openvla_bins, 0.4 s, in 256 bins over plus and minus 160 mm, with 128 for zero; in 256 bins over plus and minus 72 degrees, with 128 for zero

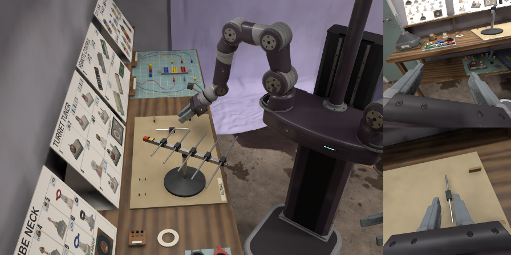R -44 -45 1702, -74 58 34, -9 -59 80, 29. L 560 322 1180, -97 24 4, -3 -28 96, 94. Base. Camera 1075, 1 -80 -60

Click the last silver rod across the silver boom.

124 130 130 128 128 128 78 128 128 128 128 128 128 255 128 128 128
